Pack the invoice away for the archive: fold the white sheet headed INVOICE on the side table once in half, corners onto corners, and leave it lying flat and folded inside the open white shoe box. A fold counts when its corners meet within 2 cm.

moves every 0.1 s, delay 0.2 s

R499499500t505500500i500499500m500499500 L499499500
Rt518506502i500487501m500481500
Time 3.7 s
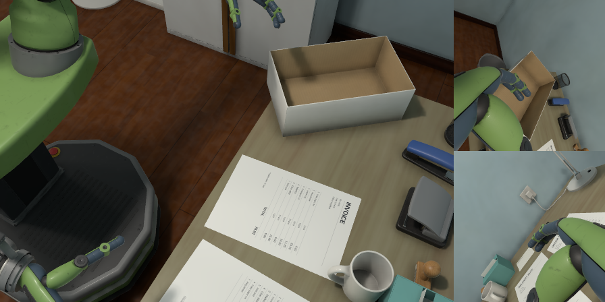C556 R459675308593523528525513404118t515472641i523610644m506610644e372572315 L518660444547534419431457442118t515527641i523390644m506390644e424556502

Rt518503499
Rt518504499i500488500m500487500
Rt518512501i500492499
Rt518524504
Rt518531503
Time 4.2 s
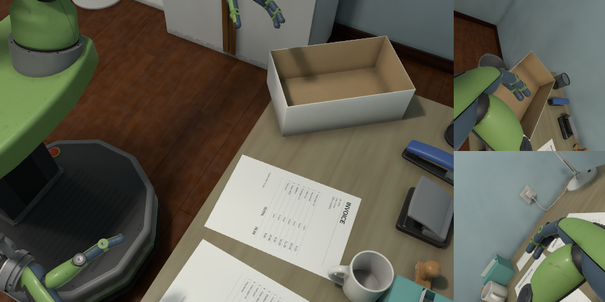C556 R459675307593523528525513404099t541479641i523594644m506592644e372572315 L518659443547534419431457442118t515527641i523390644m506390644e424556502

Rt516533500
Rt513535496
Rt511533494
Rt507537491
Rt501542489
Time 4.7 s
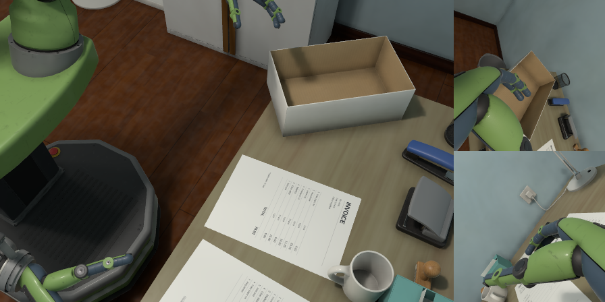C556 R459675307593523528525513404048t567529641i523592644m506592644e371572315 L518659443547534419431457442118t515527641i523390644m506390644e424556502

Rt495540488
Rt489537485
Rt488530484
Rt489524486
hold
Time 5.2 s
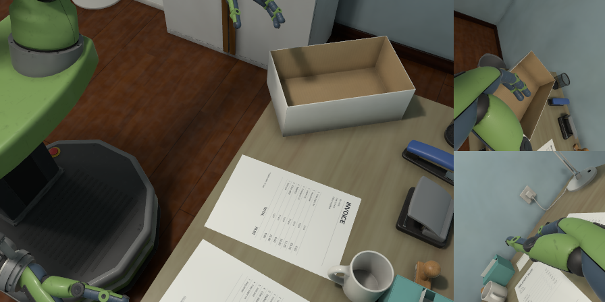C556 R459675307593523528525513404000t560590621i523592644m506592644e371572315 L518659443547534419431457442118t515527641i523390644m506390644e424556502

R498499501
hold
hold
hold
hold
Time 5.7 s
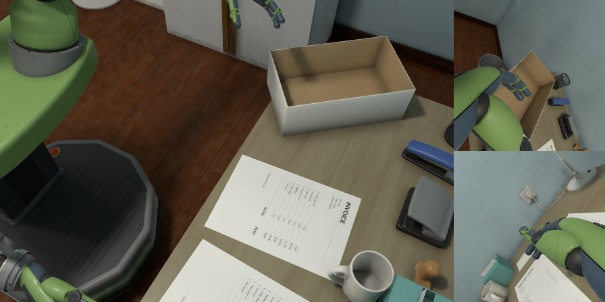C556 R459675308593523528525513404000t554604613i523592644m506592644e371572315 L518659443547534419431457442118t515527641i523390644m506390644e424556502

Li498500500m499510500
Li496500500m498539492
Li494500500m499564467
Li494500500m501560444
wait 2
Lm501502491
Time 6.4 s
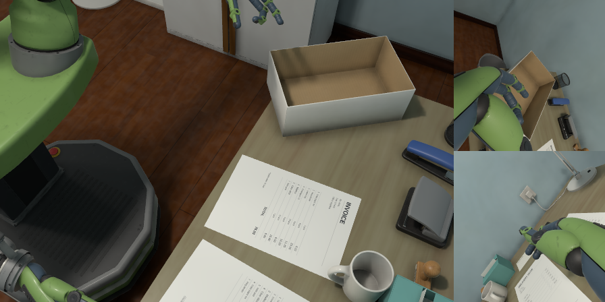C556 R459675308593523528525513404000t554604613i523592644m506592644e371572315 L518659443547534419431457442087t515528641i516390644m506462598e423556502

Lm501501493
R500499501499499500500 L499500500t500497501i500504500
R503500501497497500500 L500501496501502498500t500491502i500509500
R509502502493494500500 L501504490503504496500t500489502i500512500
R517504504487489500500 L503509480506508493500t500490503i500512500
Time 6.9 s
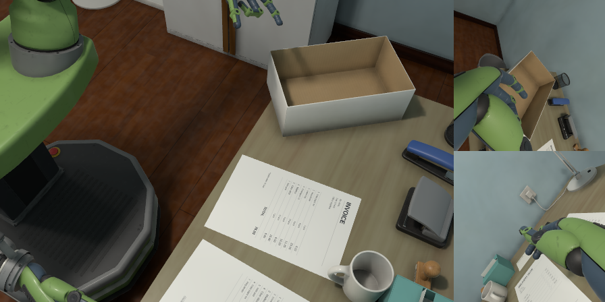C556 R459675308593524528526512404000t554604613i523592644m506592644e372572315 L518660443547534419431457442081t515526642i515392644m507466581e424556502

R525506507481485500500 L505514470509511490500t500489500i500512500
R529507509477481500500 L506517462511514487500t500491500i500512500
R531508510475480500500 L507518458512515485500t500494499i500512500
R532508510475479500500 L506519456513516484500t500494501i500512500
R533508510475479500500 L504520456513516484500t500493499i500512500
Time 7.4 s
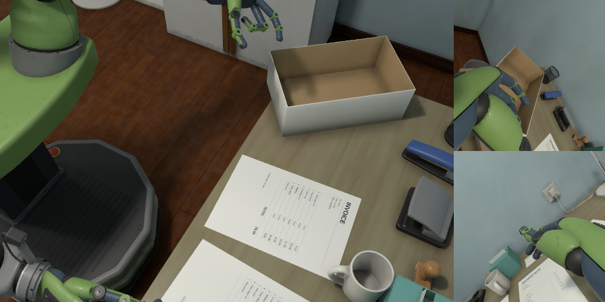C556 R469678311585534540546488412000t554604613i523592644m506592644e380577314 L520666431539538416417475450054t515509644i515412644m507466581e440559490

R533509510475479500500 L501519457513516484500t500491499i500512500
R534511511475480500500 L497519459513517484500t500494500i500512500
R534513512475480500500e528513510 L494519461513517484500t500491501i500512500
R535514513475480501500 L490520462513517484500t500488502i500505500
R536516513475479501500 L486520464512516485500t499488501i500505500
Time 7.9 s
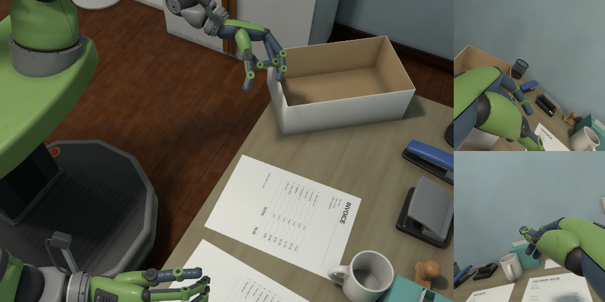C556 R484684316569553549572458444000t554604613i523592644m506592644e391583315 L520676410527547416404507473037t515501645i515432644m507466580e455567473

R537518513475479500500 L481519466513516485500t499488501e515516464
R537521514475480500500 L476519468513516484500t499488501e512515464
R538523515475480500500 L473519469513517484500t499498500i500503499e509515465
R539525516474480500500 L471520470513517485500t499498500i500504499m500502498e507515466
R539527516475480500500 L471519471513516485500t499496500i500499500m500502501e504514466
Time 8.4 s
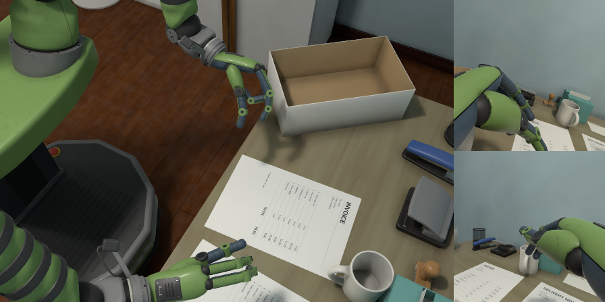C556 R501694321552574544584446491000t554604613i523592644m506592644e405592321 L511686394519559421406535503020t517486647i515439644m507464580e462574456

R537526516476480500500 L472517473512515486500t499495500i500498501e502512468
R534524514478482500500 L475515477510513488500e500511471
R526518511482486500500 L481511484507510491500t498495500
R517512508488491500500 L487507490505507494500t498495500
R508505504 Lt498498500i500502499
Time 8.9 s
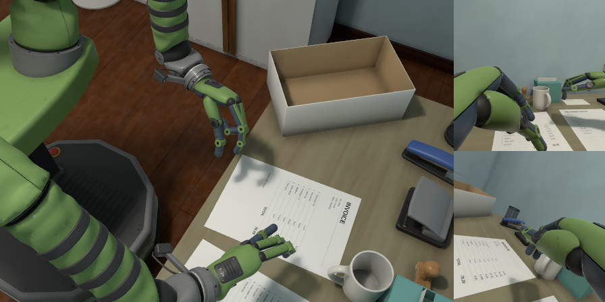C556 R518708327539588527580453538000t554604613i523592644m506592644e419604331 L499695382516569429420551532018t517485647i515438644m506465580e462579442

R502502502 L497500498t499497500i500504498m500502498
Lt499499500i500501500m500502501
Lt499496500i500502499m500502499
Li500501500m500501497
Lm500500496
Lt499497500m500500496
